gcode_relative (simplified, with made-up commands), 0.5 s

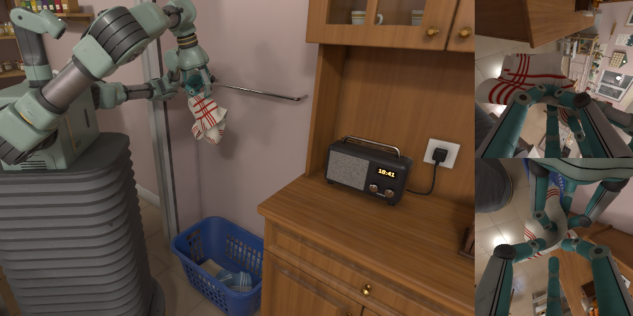R 483 64 1176, 23 14 -96, 97 -2 22, 27, tips 0 -22 146, 18 11 146, -18 10 146. L 494 103 1132, 47 -71 -53, 71 -5 70, 1, tips 0 2 147, 7 -5 148, -11 -10 148. Camera 531 -909 1400, 6 90 -43, 100 -7 0

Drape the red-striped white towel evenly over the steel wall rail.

T1 G91 G1 X-5.1 Y-6.5 Z15.4 A0.0 B0.0 C0.0 S29.5
T1 M100 (thumb) 0.0 1.9 0.2
T1 M100 (index) -2.7 -1.4 0.0
T1 M100 (middle) 2.4 -1.7 0.4
T2 G91 G1 X0.0 Y0.0 Z0.0 A0.0 B0.0 C0.0 S27.6
